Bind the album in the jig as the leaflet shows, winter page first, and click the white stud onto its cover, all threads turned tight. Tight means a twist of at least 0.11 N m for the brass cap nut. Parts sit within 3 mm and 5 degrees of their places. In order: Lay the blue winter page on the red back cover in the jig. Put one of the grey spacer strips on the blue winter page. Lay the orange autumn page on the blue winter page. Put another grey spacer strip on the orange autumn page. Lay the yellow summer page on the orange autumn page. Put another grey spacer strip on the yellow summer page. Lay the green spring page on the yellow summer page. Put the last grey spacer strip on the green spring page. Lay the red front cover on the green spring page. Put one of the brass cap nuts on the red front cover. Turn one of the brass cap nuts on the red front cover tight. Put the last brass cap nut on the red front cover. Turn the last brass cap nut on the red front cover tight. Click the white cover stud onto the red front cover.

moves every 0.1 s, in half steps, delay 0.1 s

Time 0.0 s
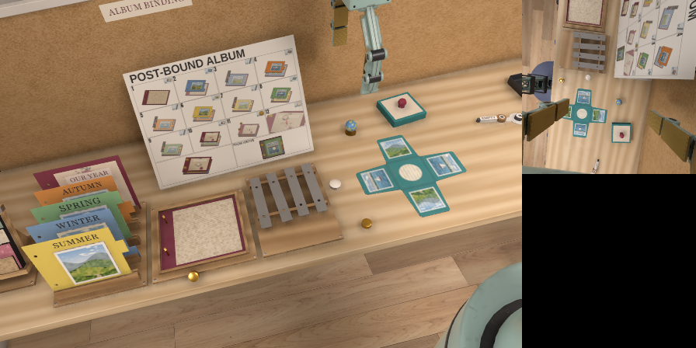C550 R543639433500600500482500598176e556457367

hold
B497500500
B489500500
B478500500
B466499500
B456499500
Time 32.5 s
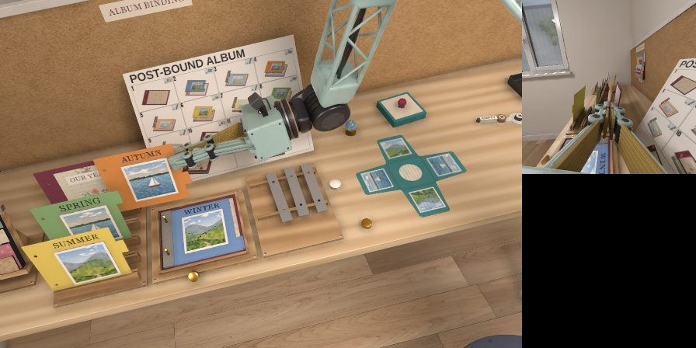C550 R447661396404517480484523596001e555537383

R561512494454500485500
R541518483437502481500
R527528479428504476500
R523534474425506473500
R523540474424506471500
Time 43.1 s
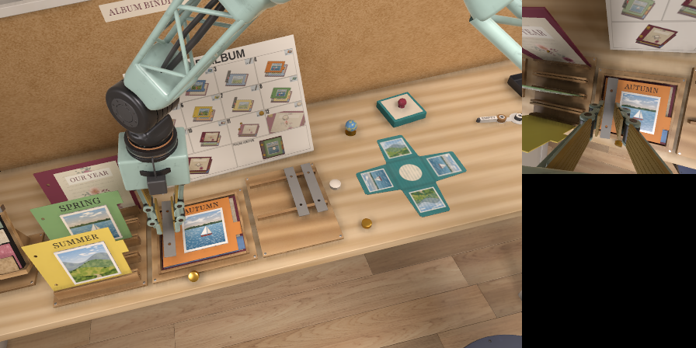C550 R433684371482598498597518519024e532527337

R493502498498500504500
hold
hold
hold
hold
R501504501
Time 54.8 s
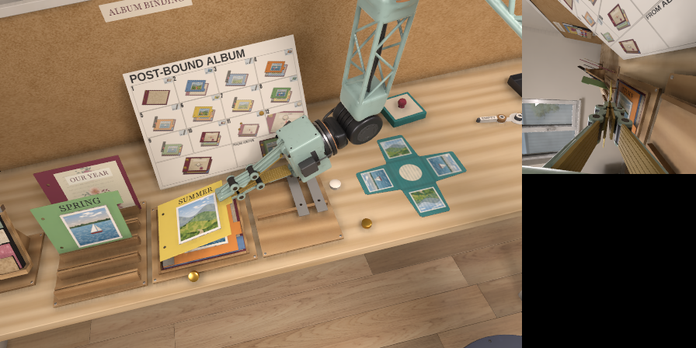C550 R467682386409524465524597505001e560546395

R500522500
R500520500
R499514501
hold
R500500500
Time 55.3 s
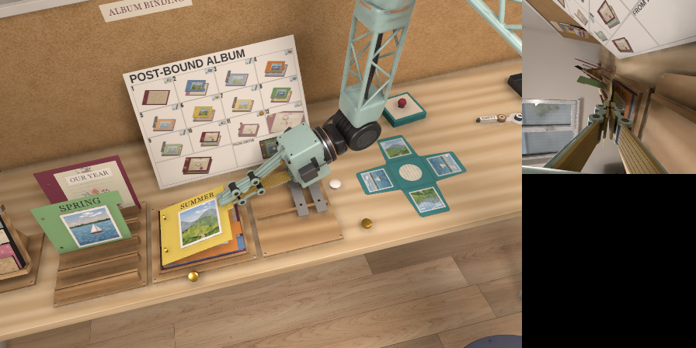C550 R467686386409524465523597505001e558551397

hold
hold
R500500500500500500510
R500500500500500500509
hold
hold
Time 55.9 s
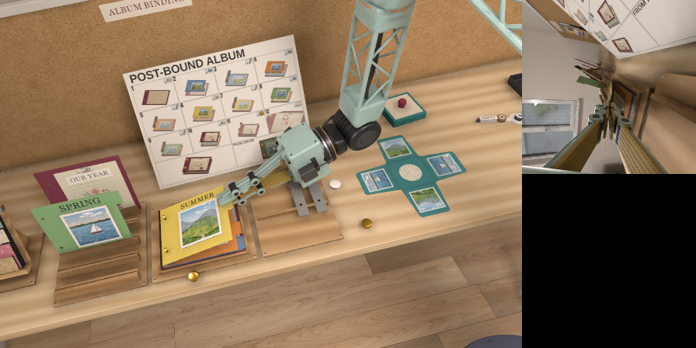C550 R467686386409524465524597505006e558550397

R500502500
R500504500500498494500
R500508500502498487515
R503508500506500476500
R504510502508502466500
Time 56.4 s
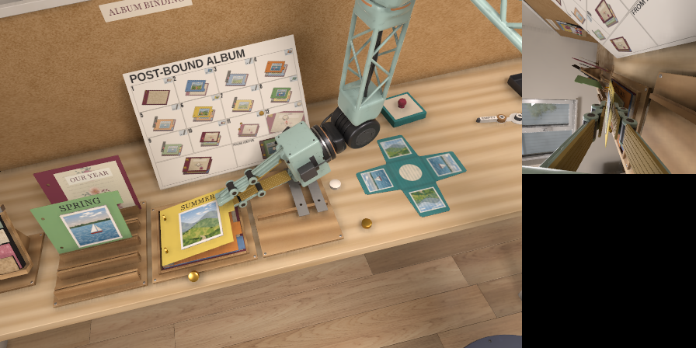C550 R467687386411527465527596505015e559549396

R511504501509500462500
R515502502509500462500
R524498506509500465500
R529498506507500469500
R528498507506500476500
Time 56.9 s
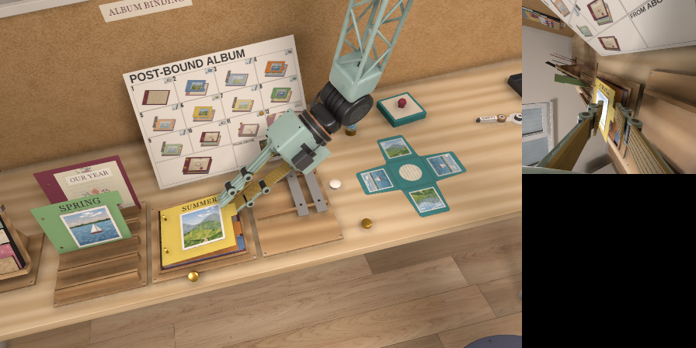C550 R470689386422554467553584510030e562532385

R518500505502500485500
R508500503
R503500500502500496500
hold
hold
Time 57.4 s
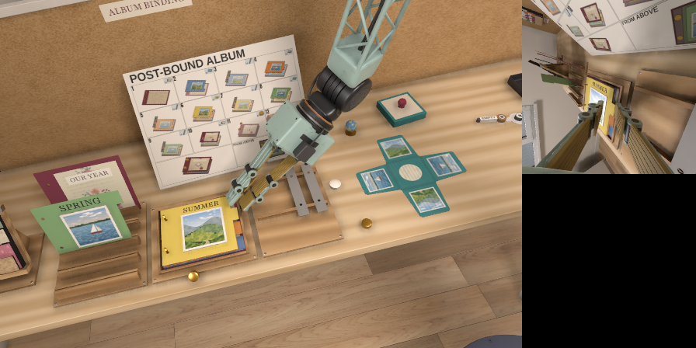C550 R475688387429563469563577512030e565526381

R501500501506504500503
R504496502514506501500
R510492502524512500500
R515492505533516498500
R520492504537514494500
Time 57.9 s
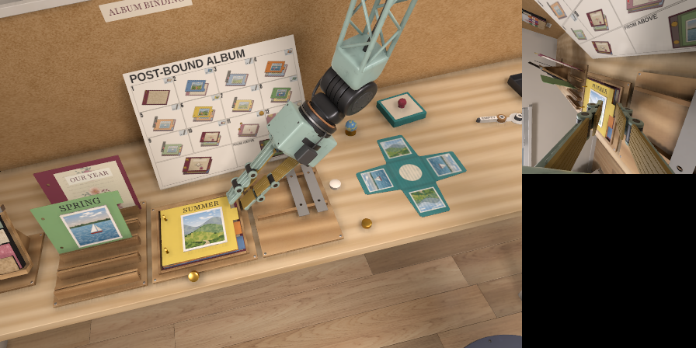C550 R475688388428566478563576516033e565521376

R519492507539512490500
R519492507538512485500
R518494505537510481500
R518494505534508478500
R519496507531506478500
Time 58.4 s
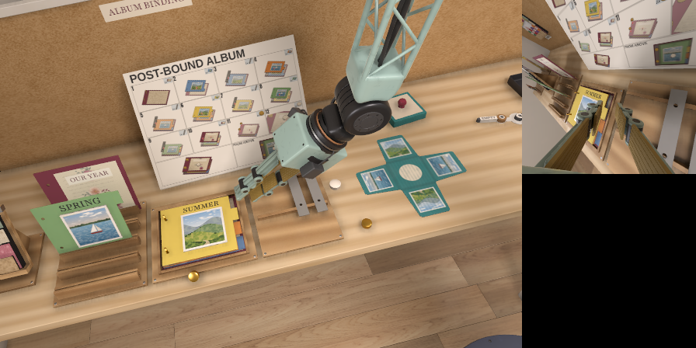C550 R480685390433574508572562532033e564510360

R522494507527506476500
R524494508521506473500
R528492507513508470500
R539494511501510465500
R546496513488510462500
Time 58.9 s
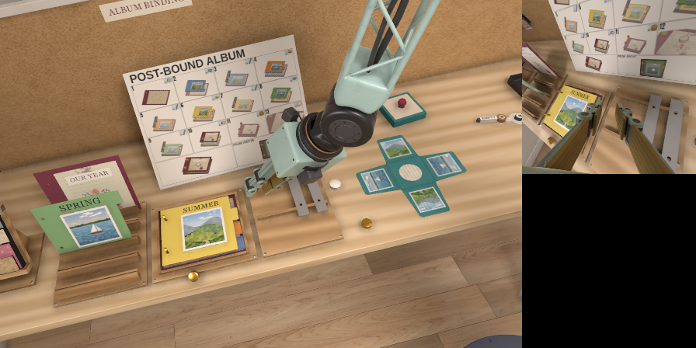C550 R487684391450583526584538539033e563503346

R553498514478512460500
R556502517471514459500
R557506519468514459500
R554508519471512461500
R540510512479510468500
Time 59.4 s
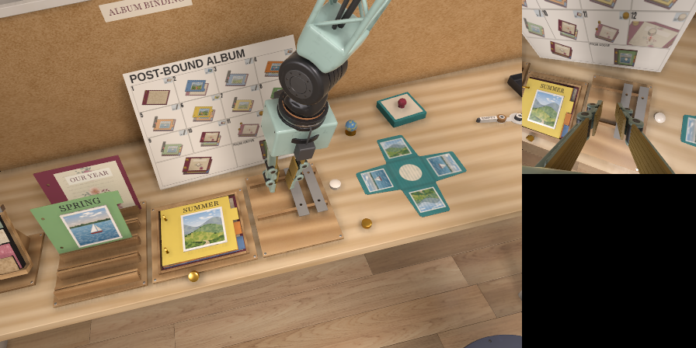C550 R500684394483598511596514525033e566502347

R526508509486508478500
R512506505494504487500
hold
hold
hold
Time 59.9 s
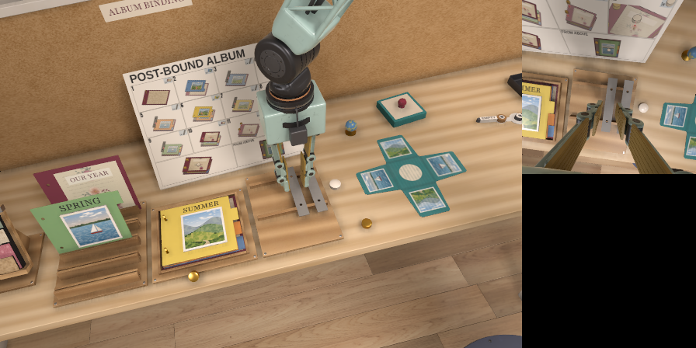C550 R506686396500600500598500519033e563507353

R501508501
R501516501
R501526501
R500530500
R499524501
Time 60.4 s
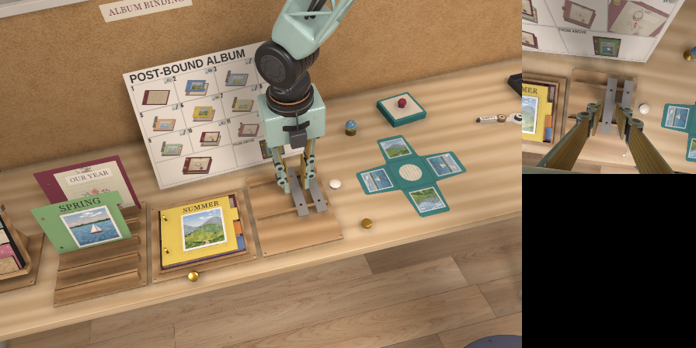C550 R506688396500600500598500519033e562509354

R499514501
R500504500501500501500
hold
R500500500
R500500500500500500488
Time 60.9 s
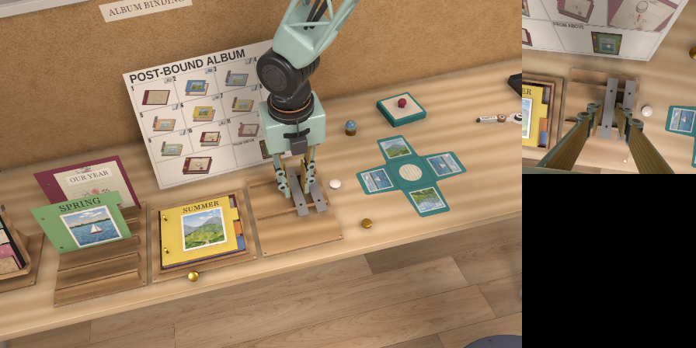C550 R506692396500600501598500519033e560511355

R500500500
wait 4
R500500500500500500495
hold
hold
R499490501
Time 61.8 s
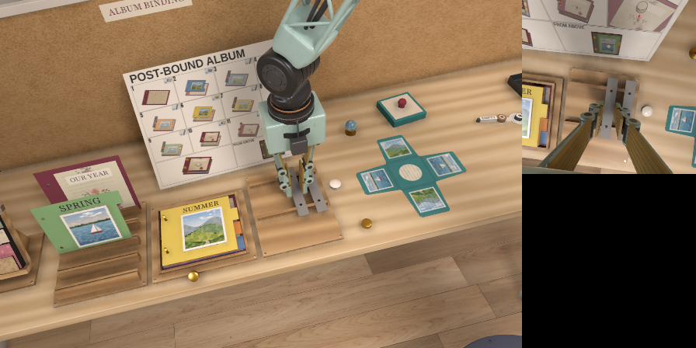C550 R506692397500600501598500519024e560511355

R493480498
R475470490500500503500
R449466481498498504500
R417470470497498505500
R392478460498498507500
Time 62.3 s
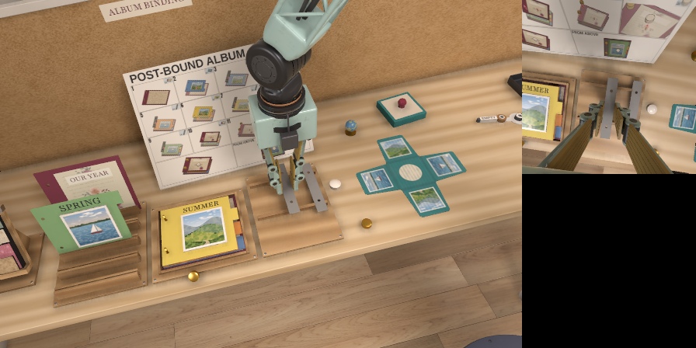C550 R499685394498600500598502520024e561508352

R379486455498500510500
R375488453498500513500
R374492454498500515500
R372498453496500517500
R374502454495500515500
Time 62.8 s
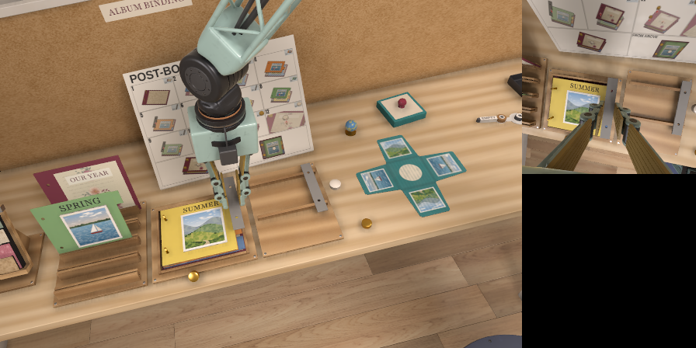C550 R467682383492600499598508520024e549514344

R374506454495500515500
R378512456496500514500
R389512460498502515500
R414512470
R445508480499500511500
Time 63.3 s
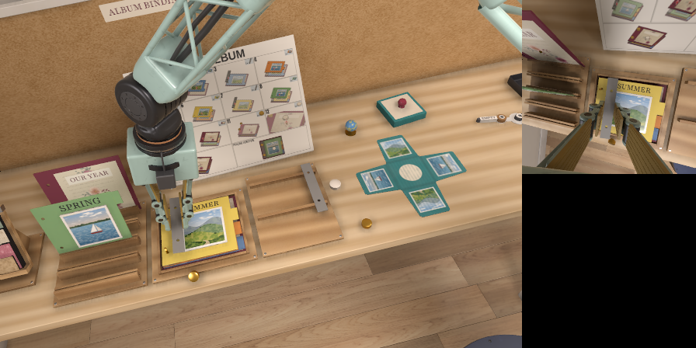C550 R436684372484599497597517519024e535525338

R472504490
R492502497
hold
R501502501499502501500
hold
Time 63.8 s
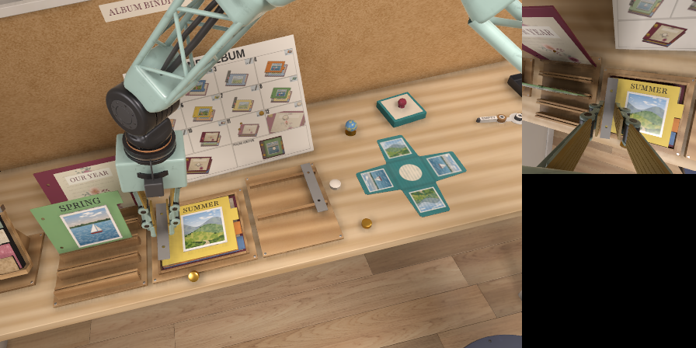C550 R431685370479598497596521519024e532527337

hold
R501502501
R501506504
R501512504500498500500
R500516503
R499518501500500494500
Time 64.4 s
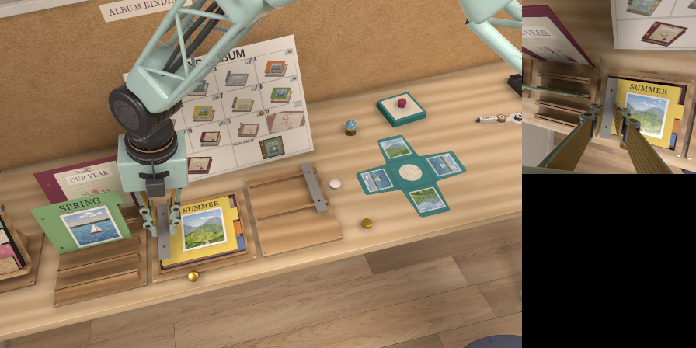C550 R431686371479598496596521518024e532528338

R497518500502500490500
R496516498504500480500
R496512498507500475500
R494508500506500476500
R496506498505500482500
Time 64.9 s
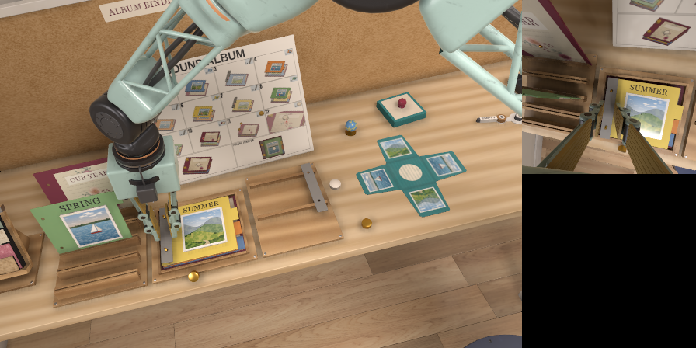C550 R430690371492600498598509519024e525535337

hold
R500500500
hold
hold
R500500500500500500510
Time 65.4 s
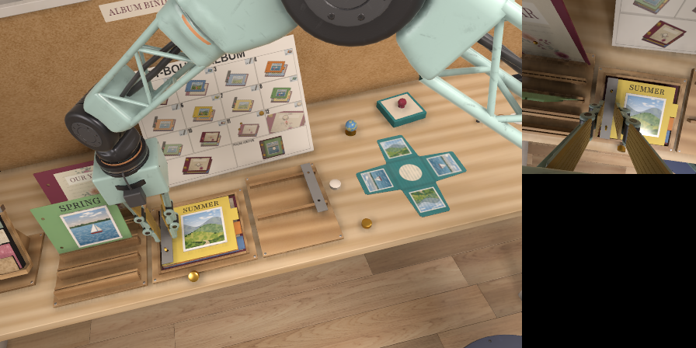C550 R430691371500600500598500519024e521540336

hold
hold
hold
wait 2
R500488500
R500476500501498501488
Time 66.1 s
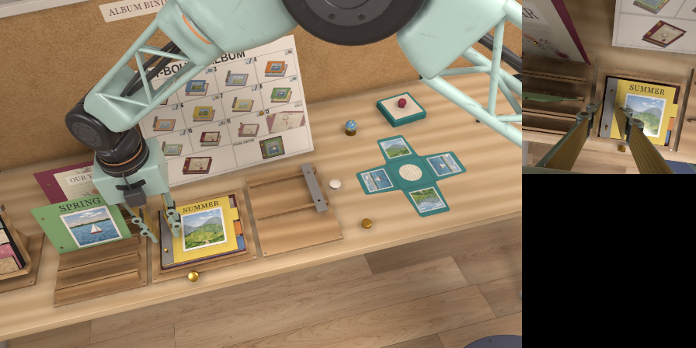C550 R430691371500600500598500519035e521540336

R499460501505488512500
R496454504510476520500
R495452507517464531500
R492464509522456537500
R494472511527454540500
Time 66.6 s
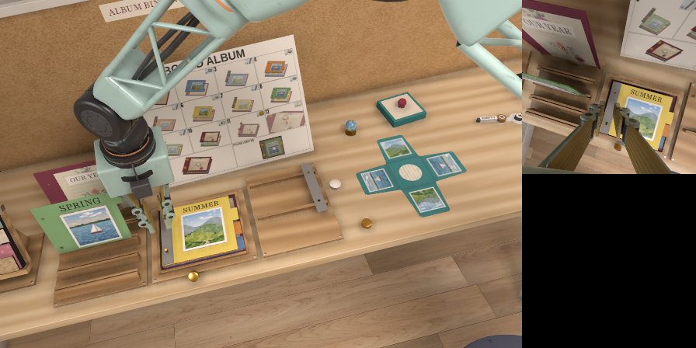C550 R429681371486599506593511535022e530528332

R494474511532454539500
R495476510536454538500
R494478511539456535500
R494480511541460534500
R492484509541462534500
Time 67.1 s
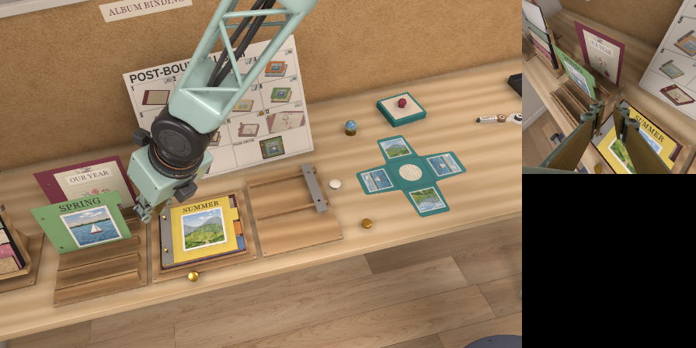C550 R427675374449584520563521574022e541514329

R494486514536462535500
R492488512526462538500
R491490508516462542500
R491494505505460544500
R491496505496456547500
